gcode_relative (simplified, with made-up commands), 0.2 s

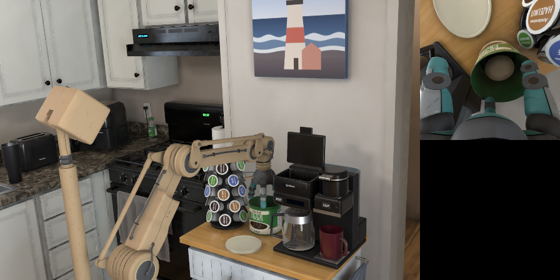R 701 -55 1034, 0 0 -100, 88 47 0, 113, tips 0 -82 119, 58 33 125, -45 26 128. Camera -832 -1015 1737, 76 60 -25, 61 -79 -6

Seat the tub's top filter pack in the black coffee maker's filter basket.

G91 G1 X0.0 Y0.0 Z0.0 A0.0 B0.0 C0.0 S109.0
M100 (index) -1.0 -0.6 0.3
M100 (middle) 1.1 -0.6 0.0
